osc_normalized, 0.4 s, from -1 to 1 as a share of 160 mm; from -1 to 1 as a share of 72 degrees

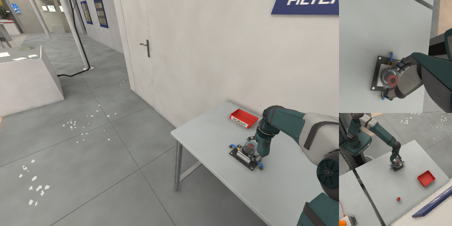R 584 66 86, 48 36 -80, -65 -48 -60, 64, tips 19 8 125, 20 88 126, 2 86 125. Base. Camera 15 216 626, 69 39 -61, 49 -87 0

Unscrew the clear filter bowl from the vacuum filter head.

[0.016, -0.008, 0.000, -0.002, 0.004, 0.650, -0.04, -0.012, 0.025, -0.001, -0.002, -0.019, 0.001, 0.002, -0.020, -0.003, 0.000, 0.000, -0.001]
